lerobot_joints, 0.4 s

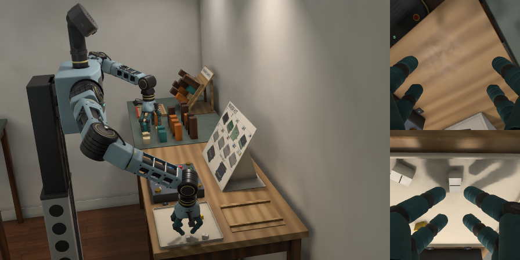R joints 20 80 -50 82 -73 62 -13, 369 -454 46, -1 35 -94, -100 -2 0, 19, tips 18 -18 131, 19 17 131, -19 17 131, -19 -17 131. L joints 86 91 -106 132 76 -75 -84, 329 332 156, 0 0 -100, 60 80 0, 80, tips 19 48 131, 19 -48 131, -19 -47 131, -19 47 131. Torso joints 832. Base. Camera 181 -1826 902, 16 93 -34, 98 -18 -4
{"right_j1.pos": 19.7, "right_j2.pos": 80.0, "right_j3.pos": -50.1, "right_j4.pos": 82.3, "right_j5.pos": -73.3, "right_j6.pos": 61.7, "right_j7.pos": -12.7, "right_grip.pos": 17, "right_thumb_x.pos": 18.2, "right_thumb_y.pos": -17.5, "right_thumb_z.pos": 131.4, "right_index_x.pos": 18.6, "right_index_y.pos": 17.4, "right_index_z.pos": 131.2, "right_middle_x.pos": -18.6, "right_middle_y.pos": 17.2, "right_middle_z.pos": 131.1, "right_ring_x.pos": -18.6, "right_ring_y.pos": -16.8, "right_ring_z.pos": 131.4, "left_j1.pos": 86.1, "left_j2.pos": 90.8, "left_j3.pos": -106.0, "left_j4.pos": 131.7, "left_j5.pos": 76.5, "left_j6.pos": -75.0, "left_j7.pos": -84.0, "left_grip.pos": 72, "left_thumb_x.pos": 18.7, "left_thumb_y.pos": 48.0, "left_thumb_z.pos": 131.1, "left_index_x.pos": 18.6, "left_index_y.pos": -48.3, "left_index_z.pos": 131.1, "left_middle_x.pos": -18.6, "left_middle_y.pos": -47.4, "left_middle_z.pos": 131.0, "left_ring_x.pos": -18.6, "left_ring_y.pos": 47.4, "left_ring_z.pos": 131.1, "t1.pos": 831.9, "forward.pos": 0.0, "left.pos": 0.0, "turn_left.pos": 0.0}

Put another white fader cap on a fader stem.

{"right_j1.pos": 19.4, "right_j2.pos": 77.9, "right_j3.pos": -50.5, "right_j4.pos": 80.4, "right_j5.pos": -74.3, "right_j6.pos": 60.9, "right_j7.pos": -13.4, "right_grip.pos": 15, "right_thumb_x.pos": 18.2, "right_thumb_y.pos": -14.6, "right_thumb_z.pos": 131.5, "right_index_x.pos": 18.6, "right_index_y.pos": 14.9, "right_index_z.pos": 131.2, "right_middle_x.pos": -18.6, "right_middle_y.pos": 14.8, "right_middle_z.pos": 131.2, "right_ring_x.pos": -18.6, "right_ring_y.pos": -13.9, "right_ring_z.pos": 131.4, "left_j1.pos": 86.1, "left_j2.pos": 90.8, "left_j3.pos": -106.0, "left_j4.pos": 131.7, "left_j5.pos": 76.5, "left_j6.pos": -75.0, "left_j7.pos": -84.0, "left_grip.pos": 72, "left_thumb_x.pos": 18.7, "left_thumb_y.pos": 48.3, "left_thumb_z.pos": 131.1, "left_index_x.pos": 18.6, "left_index_y.pos": -48.0, "left_index_z.pos": 130.7, "left_middle_x.pos": -18.6, "left_middle_y.pos": -47.8, "left_middle_z.pos": 131.0, "left_ring_x.pos": -18.6, "left_ring_y.pos": 47.8, "left_ring_z.pos": 131.1, "t1.pos": 831.9, "forward.pos": 0.1, "left.pos": -0.1, "turn_left.pos": 0.0}
